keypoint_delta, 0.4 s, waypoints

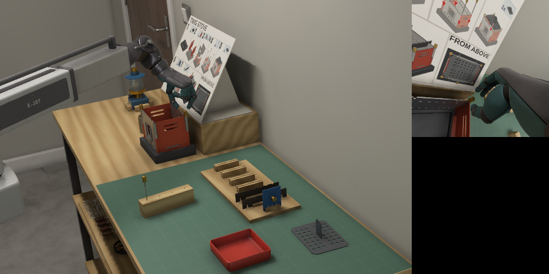R -147 782 2117, 0 100 0, 99 0 -13, 27, tips 15 26 122, 24 69 123, 6 67 123, -8 31 75, -18 31 66. Base. Camera 964, -4 39 92, 100 9 0

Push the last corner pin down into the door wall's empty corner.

R484484456523503489513496517t500501500i500497500m500500500r500500503l500501505 B500500500
